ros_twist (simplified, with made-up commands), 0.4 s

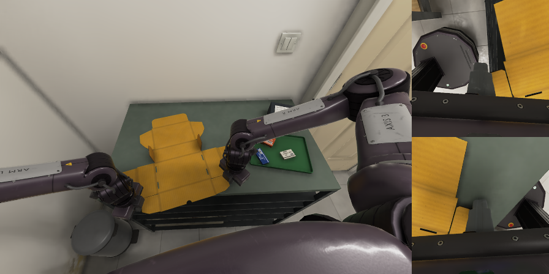R 366 -199 16, 0 -1 -100, -90 -43 1, 0. L 359 178 14, 0 1 -100, 91 -41 0, 0. Base. Head -16 52. Camera 129 -21 669, 59 -17 -79, -27 -96 0

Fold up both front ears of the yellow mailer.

right_twist: {linear: {x: -0.001, y: 0.041, z: 0.090}, angular: {x: 0.03, y: 0.01, z: 0.02}}
right_gripper: {position: 0.000}
left_twist: {linear: {x: 0.000, y: -0.040, z: 0.091}, angular: {x: -0.03, y: -0.01, z: 0.00}}
left_gripper: {position: 0.001}
cmd_vel: {linear: {x: 0.000, y: 0.000}, angular: {z: 0.000}}
head: {pan: 0.00, tilt: 0.00}
